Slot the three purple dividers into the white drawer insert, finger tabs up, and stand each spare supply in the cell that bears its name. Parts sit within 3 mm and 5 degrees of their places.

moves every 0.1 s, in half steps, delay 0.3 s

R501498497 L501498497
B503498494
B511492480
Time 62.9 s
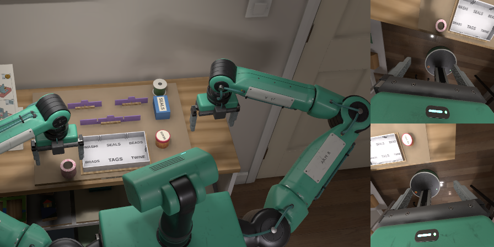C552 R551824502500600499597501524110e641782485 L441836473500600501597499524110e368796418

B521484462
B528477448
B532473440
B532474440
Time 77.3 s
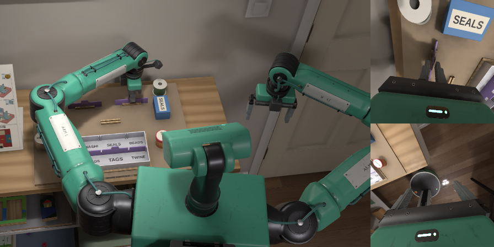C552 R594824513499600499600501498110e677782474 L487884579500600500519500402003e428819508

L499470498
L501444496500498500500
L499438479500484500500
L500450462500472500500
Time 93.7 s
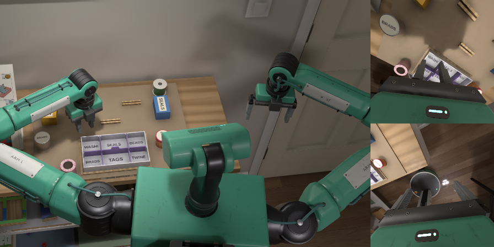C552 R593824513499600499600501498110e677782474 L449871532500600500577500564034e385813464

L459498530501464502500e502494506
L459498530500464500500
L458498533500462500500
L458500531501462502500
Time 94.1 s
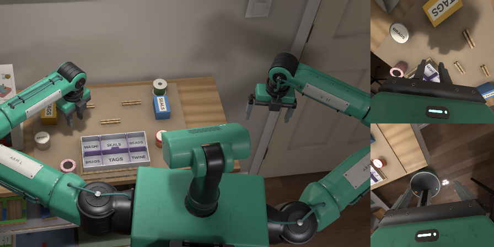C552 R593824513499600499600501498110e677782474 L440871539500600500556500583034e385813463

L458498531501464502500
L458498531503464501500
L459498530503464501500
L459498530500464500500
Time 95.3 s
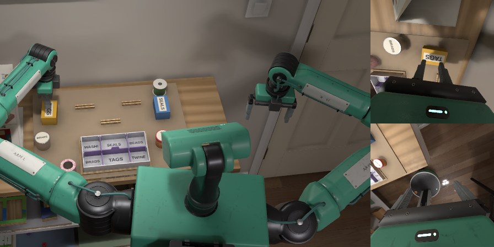C552 R593824513499600499600501498110e677782474 L416872557500600500489500599034e388813468

hold
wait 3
L503498497
hold
hold
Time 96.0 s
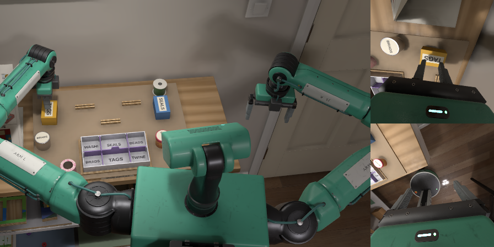C552 R593824513499600499600501498110e677782474 L416873557500600500489500599034e388814468

hold
L502504499500500500540
L502512499500500500540
L502516499500500500540
L502516499500500500528
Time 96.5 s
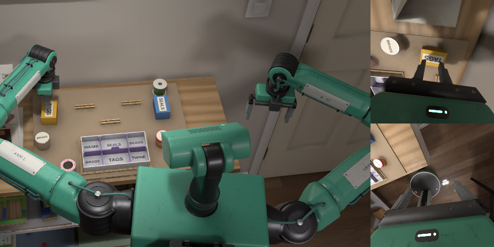C552 R593824513499600499600501498110e677782474 L416873557500600500489500599038e388814468

L502514499
L502516499
L500520500
L500524500
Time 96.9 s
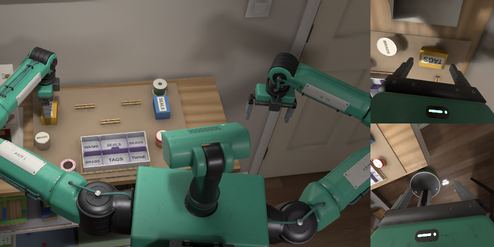C552 R593824513499600499600501498110e677782474 L416877557500600500489500599098e388815469

L501520497
L501516497
hold
hold
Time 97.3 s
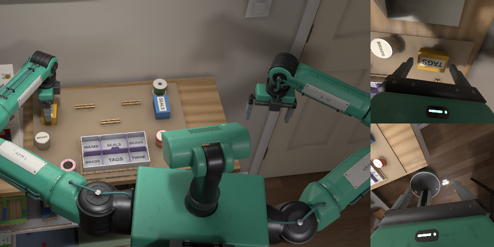C552 R593824513499600499600501498110e677782474 L416882558500600500489500599098e388817469

hold
L501498497501500502479
hold
hold
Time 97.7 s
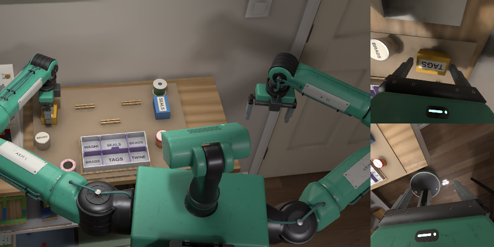C552 R593824513499600499600501498110e677782474 L416884558500600500489500599098e388817469

hold
L501482497
L502454499
L510432492500506500500
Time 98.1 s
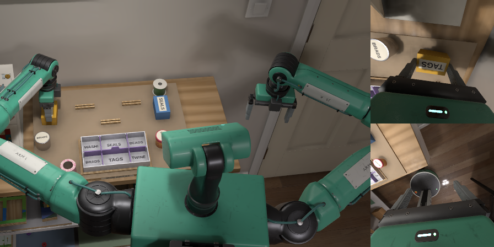C552 R593824513499600499600501498110e677782474 L416884557499600500489500599079e388817469

Re499502503 L527428479500516500500e496476493
L542442469500528500500e493480492
L553468461500534500500e496490493
L556490458499538498500e496498493
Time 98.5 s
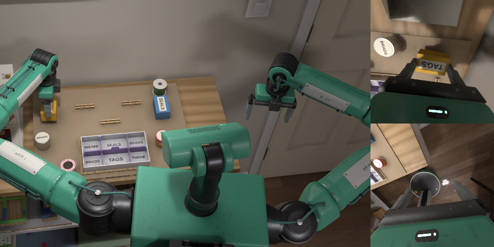C552 R593824513499600499600501498110e677782474 L418874557500600500492500600079e387814468

L556498458499538498500e498500494
L556498458500538500500e499500498
L558498458500538500500
L558498458500540500500
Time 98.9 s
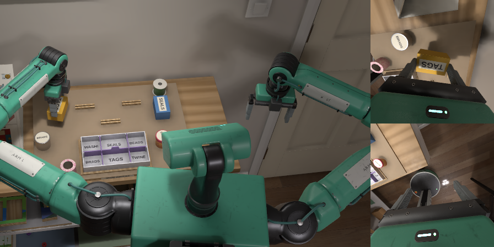C552 R593824513499600499600501498110e677782474 L428869549500600500517500599079e386812465

L558498458497538499500
L558496458497538499500
L558498458500538500500
L556498458500538500500
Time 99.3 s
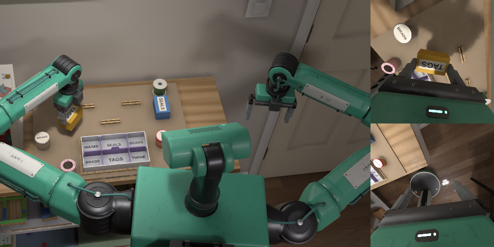C552 R593824513499600499600501498110e677782474 L440869540499600501545500590079e386812465

L556498458499538498500
L558498458499538498500e508496518
L558498458500538500500e511496520
L556496458500540500500e512498523
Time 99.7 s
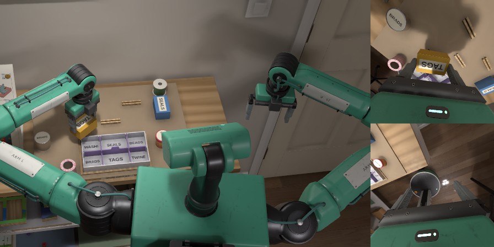C552 R593824513499600499600501498110e677782474 L452869532499600500568500574079e387813466

L556498458500540500500e515500525
L556498458500538500500e516500528
L558500458499538498500e518502530
L553502461497534499500e518502530
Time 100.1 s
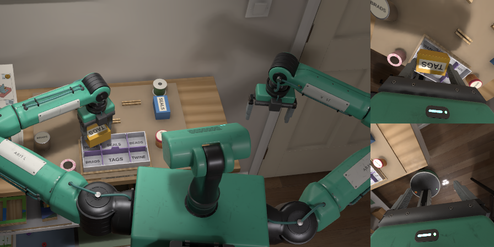C552 R593824513499600499600501498110e677782474 L464869523500600501586500551079e389812470

L542504467498528501500
L530506475500520500500
L516510486500512500500
L506510494
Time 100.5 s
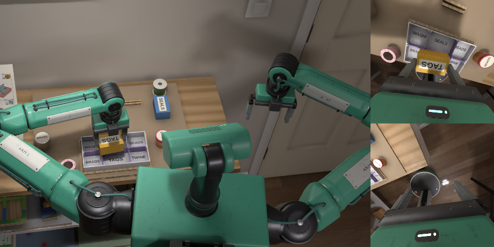C552 R593824513499600499600501498110e677782474 L476870515500600500596500527079e393812476

L501506497
L499502498
hold
hold
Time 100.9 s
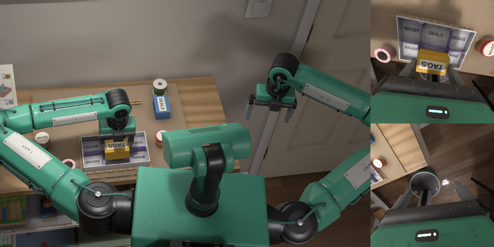C552 R593824513499600499600501498110e677782474 L479872513499600500598501519079e394813478

hold
hold
hold
L497498499
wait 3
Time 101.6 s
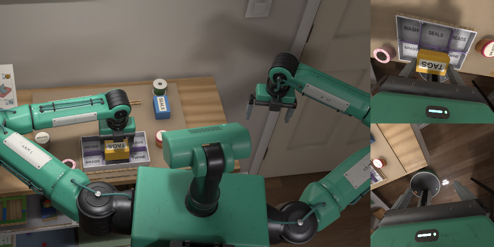C552 R593824513499600499600501498110e677782474 L479872513499600500598501520079e393814477

L501516497
L501532497
L499542498500502500500
L499542498
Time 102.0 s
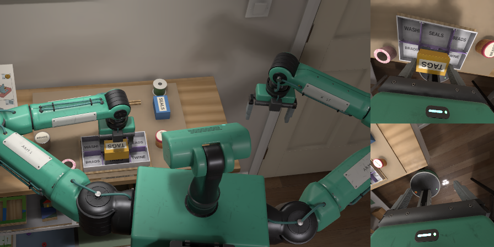C552 R593824513499600499600501498110e677782474 L479873513499600500598501520079e393814477

L501534496
L501520496
L499508498
hold
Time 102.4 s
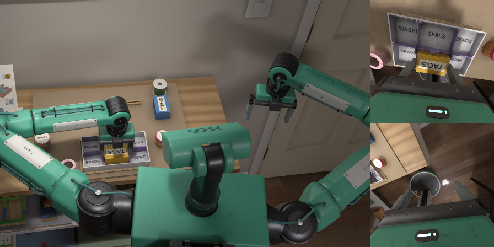C552 R593824513499600499600501498110e677782474 L479882513499600500598501519079e394818478

hold
hold
L501500497499500498509
hold
hold
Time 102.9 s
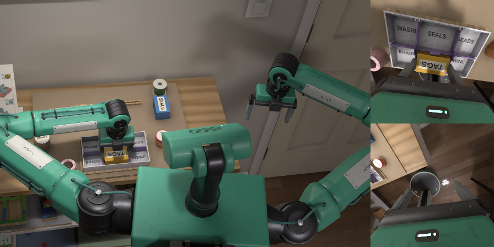C552 R593824513499600499600501498110e677782474 L479883513499600500598501519079e394819477

L500498500
L500482500
L503458501502502499500e501476504
L510450511502510499500e511472515
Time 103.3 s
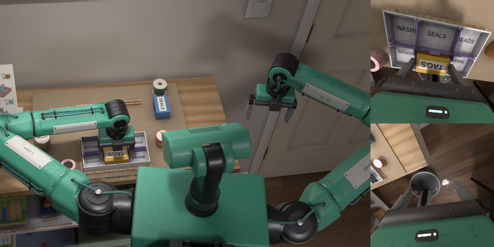C552 R593824513499600499600501498110e677782474 L479884513500600500598500519088e394819477

L521464531500524500500e523486530
L528482546498536501500
L531494549500538500500
L533498548500538500500
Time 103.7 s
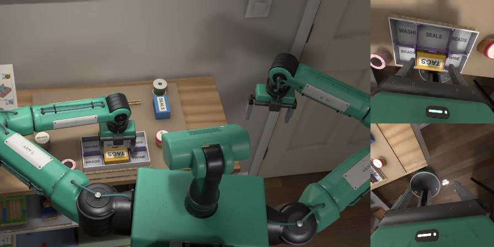C552 R593824513499600500600501498110e677782474 L481875516500600500599500510088e395814480

L532498546500538500500
L532498546500538500500
L531500549502538499500
L531500549502538499500
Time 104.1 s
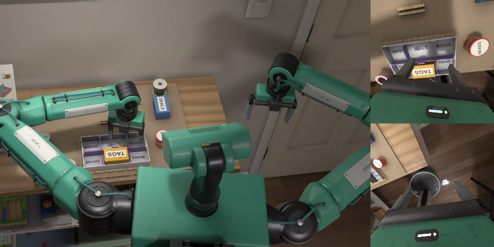C552 R593824513499600499600501498110e677782474 L487875527500600499598500482088e403815489

L530498547502538499500
L530498547500538500500e541492535
L531498549500538500500
L531498549502538499500
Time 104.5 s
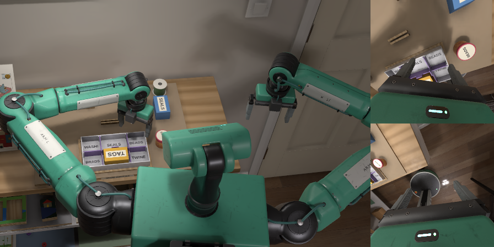C552 R594824513499600499600501498110e677782474 L494875538500600500589500455088e411815496

L531498549502538499500
L530500547500538500500
L530498547500538500500
L530498547502538499500
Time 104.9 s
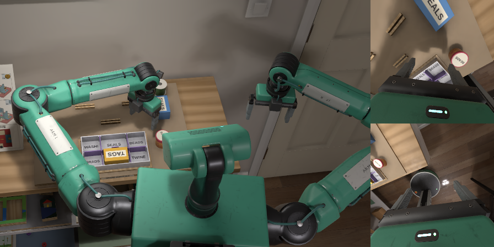C552 R594824513499600500600501498110e677783474 L501875549500600500573500432088e420814503

L530498547502538499500
L530500547502538499500
L531500549500538500500e552498523
L528500546500536500500
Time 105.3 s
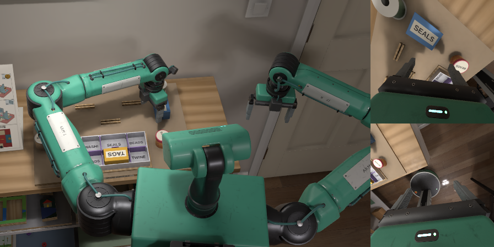C552 R594824513499600499600501498110e677783474 L507875559500600500551500414088e429815509

L527502542502532499500
L521508531502526499500
L513504521502516499500
L505506509500508500500
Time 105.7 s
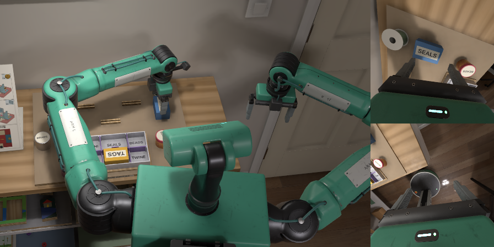C552 R594824513499600499600501498110e677781474 L513876569500600500527500404088e439815513

L500506500
L497504499
L497502499502500499500
hold
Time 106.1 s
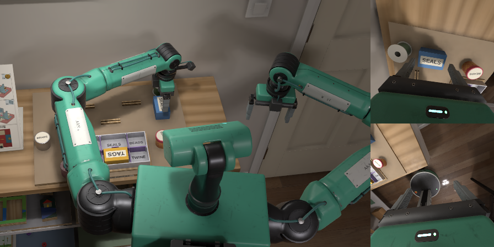C552 R594824513499600499600501498110e677781474 L515877573500600500519500402088e443816514

hold
hold
L497516499500500500510
L496532499
L495532497500502500500
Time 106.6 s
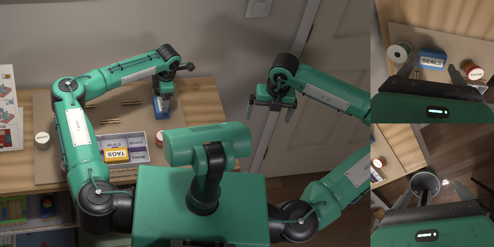C552 R594824513499600499600501498110e677781474 L515878573500600500519500402088e443816514

L497518499
hold
hold
L499498496
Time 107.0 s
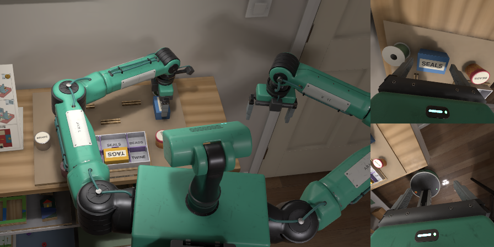C552 R594824513499600499600501498110e677781474 L515883573500600500518500402098e443820514

hold
L499500498500500500479
hold
hold
